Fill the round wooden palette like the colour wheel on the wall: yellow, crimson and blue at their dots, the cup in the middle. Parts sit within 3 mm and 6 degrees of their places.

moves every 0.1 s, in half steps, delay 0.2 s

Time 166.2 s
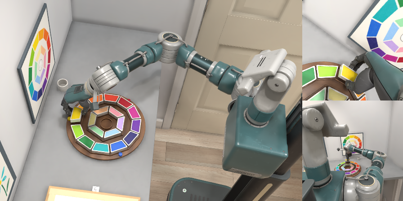C552 R464780444500600500400500509030t515523624i524568625m507568625r490542556l478542551e547744500

R502526499
R503522498
R501512497
R501504497
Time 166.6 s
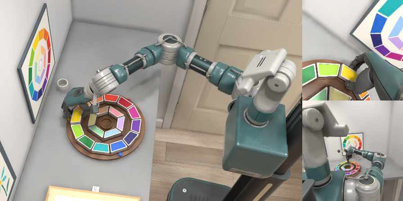C552 R464785444500600500400501509030t515523624i524568625m507568625r490542556l478542551e547746500

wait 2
R502500499t501513497i499493498m499495498r500501500
Rt500504499i500498499m500498499
Rt500499500i500501500m500501500r500499500
Rt500499500i500501500m500501500r500499500
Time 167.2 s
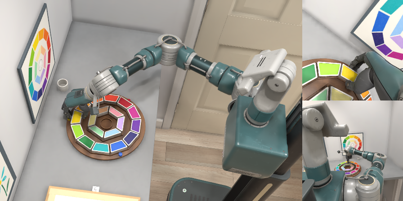C552 R464787444500600500400500509030t515523624i524568625m506568625r490543556l478542551e547748500

R502490496t500499500i500502500m500502500
R502480496t500498500i500502500m500502500
R501466497t500495500i500507500m500506500r500500501l500499501
R499458503500504500500t500490500i500512500m500511500r500498503l501497503
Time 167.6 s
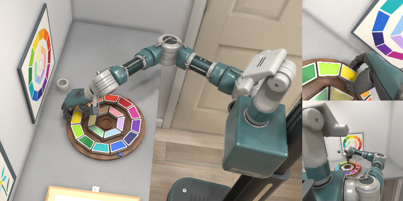C552 R464786444500600500400500509034t515521624i524570625m507570625r490542556l478542551e547747500

R495462518498514501500t500489500i500513500m500513500r500499506l500499504
R485474536497524502500r500499504l500499503
R473488565494542502500l501499505e502490503
R464496588492556503500r500500502l501499504e501492502
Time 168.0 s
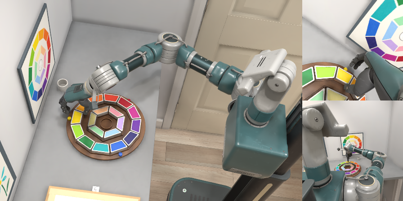C552 R463778446500600499401500515058t515510624i524583625m507583625r490540561l478540554e547744500

R459500603491566504500r500500502l501500504e500492500
R457500604492568505500r500500502l500500502
R460500600492566505500r500500502
R464502588494560506500r500500502
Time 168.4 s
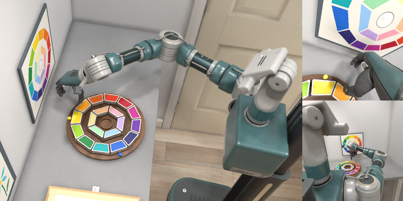C552 R456778462497600494412500547062t515508624i524585625m507585625r490540563l479539558e547742501

R473506565496544505500r500500502
R483504540499528506500
R493502519
R500500504501504502500
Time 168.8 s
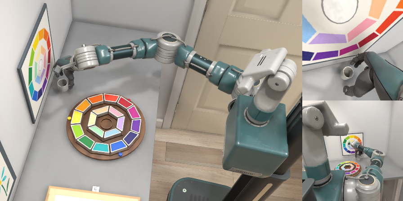C552 R447778481490599491440501580062t514508624i524585625m507585625r490540566l479539559e545742497

hold
hold
R500508496t501504500i500497500m500497500
R497516495t501506500i500495500m500495500
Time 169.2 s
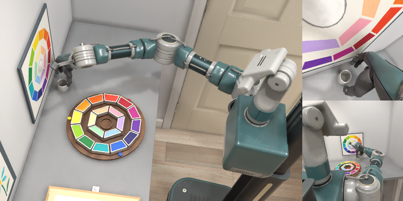C552 R447779483488599492443500582062t514508624i524585625m507585625r490540566l479539559e545743497

R496524493i500495500
R497526495t500505500i500495500m500495500
R498526497t500504500i500495500m500496500
R498522497t500504500i500495500m500496500
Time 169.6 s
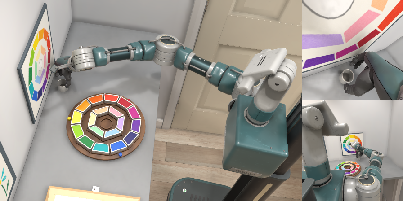C552 R446783482488599492443500582052t515513624i524580625m507581625r490540566l479539559e544744496

R500516496t500504500i500495500m500496500
R501508497t500504500i500495500m500496500
R502502496t500504500i500495500m500496500
Rt500504500i500495500m500496500
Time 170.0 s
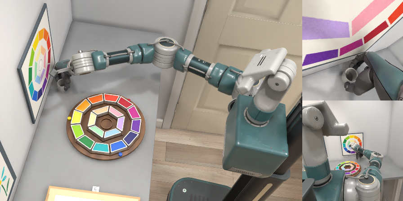C552 R445787482488599492443500582040t515519624i524573625m507574625r490540566l479539559e544747495

Rt500499500i499500500m500496500
Rt500503500i499498500m500499500
Rt500511498i499495499m500497499r500500498l500501498
Rt501518496i499492498m500495498r500500497l501500497
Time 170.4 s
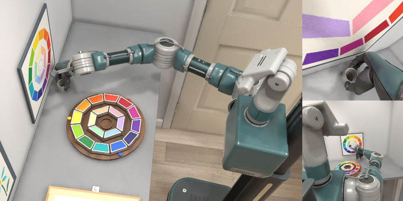C552 R445787482488599492443500582038t515518624i523571626m507572625r490540566l479539559e544747495

Rt501518496i499491498m499494498r500500497l501501497
R502498499i499490498m499492498r500500497l501501497
Rr500500497
Rr500500497l500500498
